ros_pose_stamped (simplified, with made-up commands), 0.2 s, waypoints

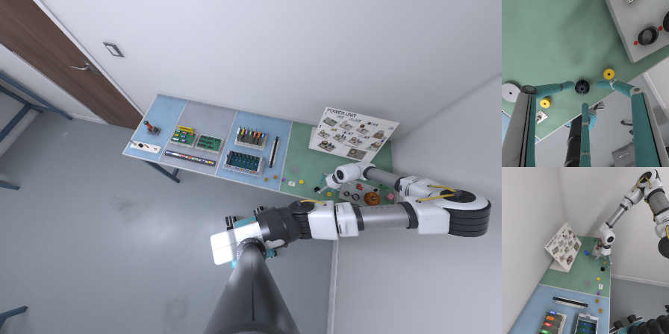R 155 -515 909, 0 0 -100, -99 14 0, 52, tips 0 -32 199, 28 16 200, -28 16 199. Base. Camera 33 -27 1926, 35 -9 -93, -27 -96 -1
pose: {position: {x: 0.1551, y: -0.5155, z: 0.9089}, orientation: {x: 0.657, y: -0.753, z: 0.000, w: 0.000}}
gripper: {position: 0.0517}
thumb: {thumb_x: 0.0000, thumb_y: -0.0322, thumb_z: 0.1993}
index: {index_x: 0.0279, index_y: 0.0161, index_z: 0.1998}
middle: {middle_x: -0.0282, middle_y: 0.0159, middle_z: 0.1995}
base: {forward: 0.0000, left: 0.0000, turn_left: 0.000}

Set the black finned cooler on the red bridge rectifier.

pose: {position: {x: 0.1598, y: -0.5064, z: 0.8889}, orientation: {x: 0.663, y: -0.749, z: 0.000, w: 0.000}}
gripper: {position: 0.0521}
thumb: {thumb_x: 0.0000, thumb_y: -0.0324, thumb_z: 0.1994}
index: {index_x: 0.0282, index_y: 0.0163, index_z: 0.1999}
middle: {middle_x: -0.0284, middle_y: 0.0160, middle_z: 0.1997}
base: {forward: 0.0003, left: 0.0001, turn_left: 0.001}
